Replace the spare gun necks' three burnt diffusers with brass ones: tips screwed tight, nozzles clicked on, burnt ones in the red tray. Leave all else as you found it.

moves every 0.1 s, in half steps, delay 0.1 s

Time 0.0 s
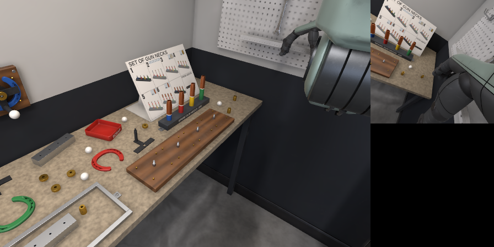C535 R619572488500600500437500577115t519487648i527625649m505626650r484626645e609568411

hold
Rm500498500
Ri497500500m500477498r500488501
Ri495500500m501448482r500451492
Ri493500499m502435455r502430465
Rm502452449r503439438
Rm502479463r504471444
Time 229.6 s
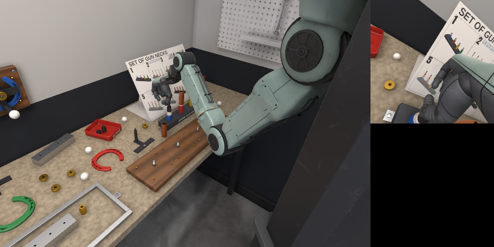C535 R478633488500600500434500575010t527534629i524575631m508552589r487548579e538614401

R514502511t490504498
R519502507498500501500t489505498
R524502503498506501500t488504498
R529502498499506502500t487504499
R530502495499506502500t487503499
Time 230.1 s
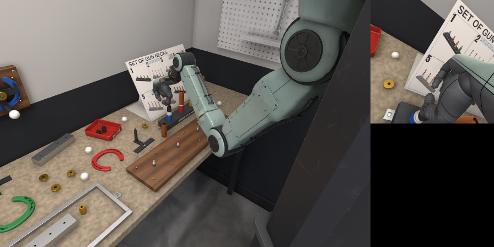C535 R480633487501600500437500578007t526537628i524575631m508552589r487548579e539614400

R525502493498506501500t488502499
R524502491498508501500
R522502489498508501500t488497499
R516500489498508501500t489496500
R504500493499508502500t491494501
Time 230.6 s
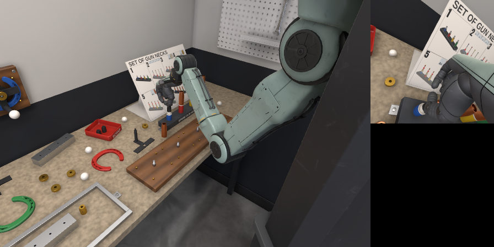C535 R483633483501600500446500584002t521543626i524575631m508552589r487548579e540617395

R491500498499510502500
R487500512498510501500t495494501
R487500527500510500500t498496501
R489500534500510500500t500499500
R498500536500510500500t502501499
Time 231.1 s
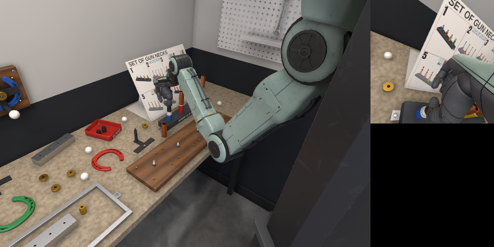C535 R479633486500600500455500589009t515535628i524575631m508552589r487548579e537615398

R517500529501510502500t503501499
R533500520501510502500t502502499
R534502509500510500500
R529502498500510500500t496503499
R524502489500510500500t493502499
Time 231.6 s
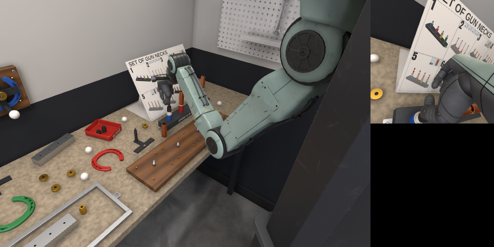C535 R482633490500600500465500594010t526535628i524575631m508552589r487548579e537615398

R525504485498508501500t493502499
R522502483498508501500t492500500
R520502482498510501500t491499500
R511502482500508500500t490498500
R508502483500508500500
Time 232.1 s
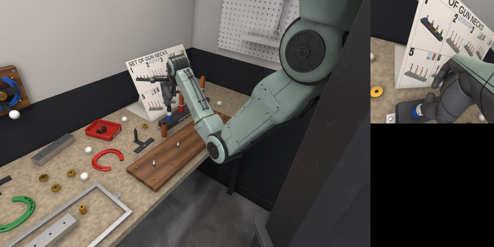C535 R484633486500600500476500597005t525540627i524575631m508552589r487548579e537617394

R511502480499510502500t492497500
R515500479499510502500
R521492486500510500500t495497500
R521486494500514500500t498499500
R512490497498530501500t504500502
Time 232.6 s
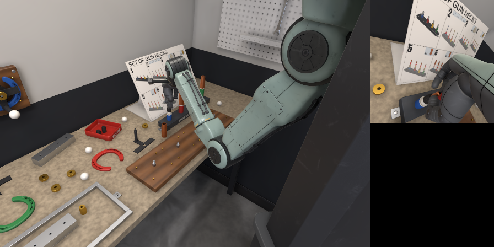C535 R487632482500600501486499599007t516537627i524575631m508552589r487548579e538618391

R501498496498548501500t506501502
R497500497499558498500
R499500498499560498500
R501500498500560500500
R501500498500554500500
